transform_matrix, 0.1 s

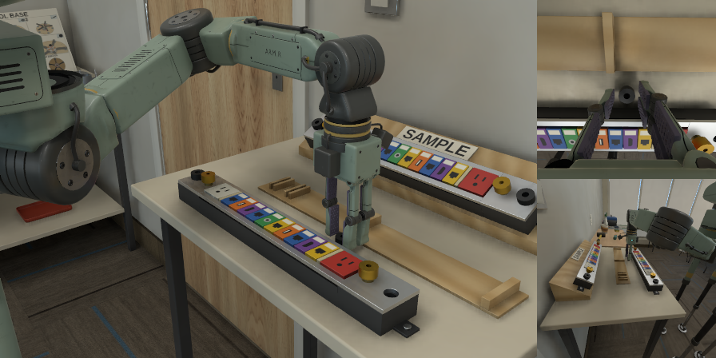R 572 -222 37, 0 0 -100, 0 -100 0, 36. Base. Camera 51 -738 438, 55 73 -40, 80 -61 -2
matrix: 1.000 0.003 0.004 0.572 0.003 -1.000 0.001 -0.222 0.004 -0.001 -1.000 0.037; gripper: 0.036
base: 0.000 0.000 0.000

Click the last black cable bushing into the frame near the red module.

matrix: 1.000 0.003 0.005 0.572 0.003 -1.000 0.000 -0.222 0.005 0.000 -1.000 0.034; gripper: 0.012
